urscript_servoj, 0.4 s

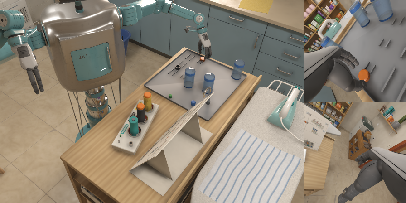R joints 107 53 -52 109 81 -111 49, 442 -273 443, 0 0 -100, 100 0 0, 96, tips 15 -12 123, 21 106 124, 4 106 125. L joints 112 131 -117 78 114 -51 -60, 140 700 45, 0 0 -100, -100 -8 0, 46, tips 15 -16 124, 24 -77 126, 7 -78 125. Torso joints 365. Base. Camera 1342 -221 1142, -63 29 -72, 43 90 0
servoj([1.8651, 0.9195, -0.9004, 1.8945, 1.4122, -1.9431, 0.8556]) # right
rq_move(0) # right
set_thumb([0.015, -0.012, 0.123]) # right
set_index([0.021, 0.106, 0.124]) # right
set_middle([0.004, 0.106, 0.125]) # right
servoj([1.9611, 2.2935, -2.0386, 1.3628, 1.9881, -0.8938, -1.0512]) # left
rq_move(133) # left
set_thumb([0.015, -0.016, 0.124]) # left
set_index([0.024, -0.077, 0.126]) # left
set_middle([0.007, -0.078, 0.125]) # left
set_torso([0.365])
set_base([0.000, 0.000, 0.0000])

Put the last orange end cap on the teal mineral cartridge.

servoj([2.0299, 2.2888, -2.1252, 1.3170, 1.9885, -0.8632, -1.0973]) # left
rq_move(134) # left
set_thumb([0.015, -0.017, 0.124]) # left
